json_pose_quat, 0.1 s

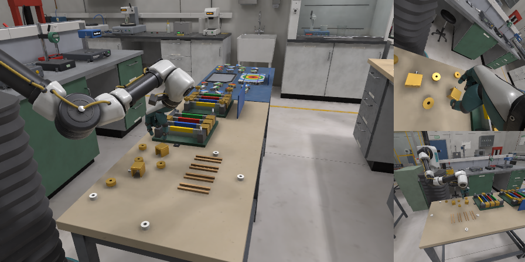R 426 -396 953, 0 -1 -100, 10 99 -1, 30, tips 15 16 124, 15 78 125, 6 43 74, -10 40 66, -21 39 60. Base. Camera -246 -981 1381, 77 48 -43, 53 -85 -1
{"arm": {"position": [0.426, -0.396, 0.953], "rotation": [0.000, 0.051, 0.999, -0.004], "gripper": 0.030, "thumb": [0.015, 0.016, 0.124], "index": [0.015, 0.078, 0.125], "middle": [0.006, 0.043, 0.074], "ring": [-0.010, 0.040, 0.066], "little": [-0.021, 0.039, 0.060]}, "base": [0.000, 0.000, 0.000]}

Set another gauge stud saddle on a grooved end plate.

{"arm": {"position": [0.449, -0.386, 0.926], "rotation": [-0.002, 0.070, 0.998, -0.003], "thumb": [0.015, 0.015, 0.124]}}
